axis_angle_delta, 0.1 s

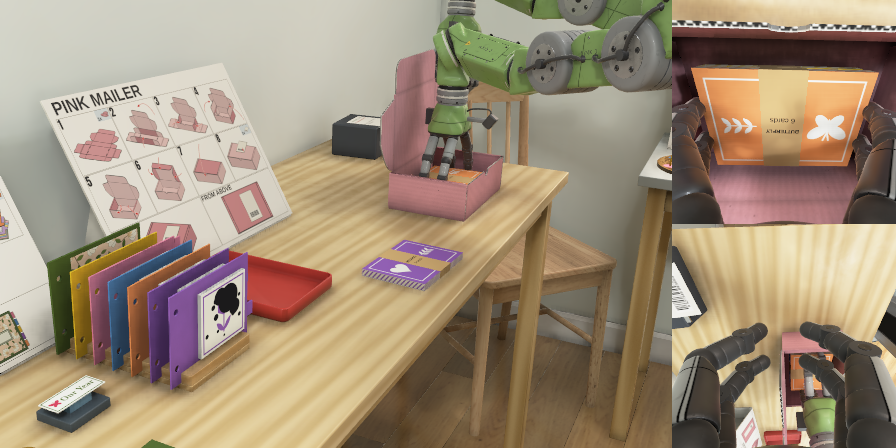R 597 -353 961, -3 16 -99, -100 0 3, 30, tips 19 -23 146, 18 23 147, -18 23 147, -18 -23 147. L 527 -139 821, 0 2 -100, 0 100 2, 126, tips 18 80 143, 18 -79 143, -18 -79 143, -18 80 143. Base. Camera 25 1335 1278, 42 -84 -34, -89 -46 2

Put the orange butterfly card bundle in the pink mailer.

right position: 0.0 0.0 0.1; gripper: 3.0; thumb: 0.0 0.0 0.0; index: 0.0 0.0 0.0; middle: 0.0 0.0 0.0; ring: 0.0 0.0 0.0
left position: 0.2 0.0 -0.6; rotation: -0.63 -0.78 0.01 0.6; thumb: 0.0 0.1 0.0; index: 0.0 -0.1 0.0; middle: 0.0 -0.1 0.0; ring: 0.0 0.1 0.0
base: 0.0 0.0 0.0
